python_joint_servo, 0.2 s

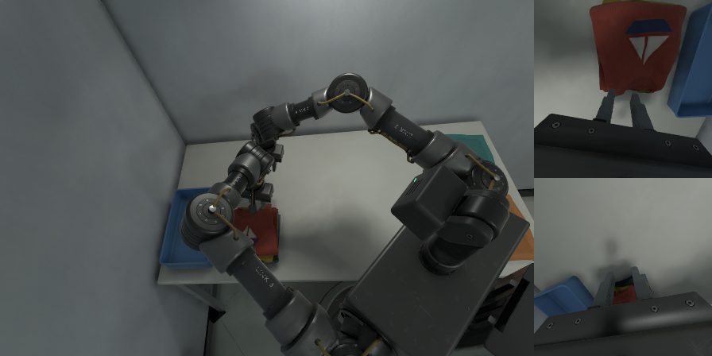R joints 112 -1 -129 67 -57 32 41, 638 -70 181, 6 4 -100, -85 -52 -7, 30. L joints 111 4 -114 88 -70 18 114, 554 66 180, 6 3 -100, 85 52 7, 27. Torso joints 701. Base. Camera 96 300 1074, 47 -31 -83, -70 -70 -14
right.servo_j([1.953, -0.021, -2.253, 1.178, -0.990, 0.564, 0.715])
right.gripper.move(0.030)
left.servo_j([1.938, 0.076, -1.995, 1.539, -1.215, 0.316, 1.997])
left.gripper.move(0.027)
torso.move(0.701)
base.move(0.000, 0.000, 0.000)

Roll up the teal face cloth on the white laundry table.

right.servo_j([1.954, -0.015, -2.252, 1.185, -0.988, 0.560, 0.716])
left.servo_j([1.938, 0.074, -1.995, 1.538, -1.216, 0.317, 1.998])
base.move(0.000, 0.000, -0.085)
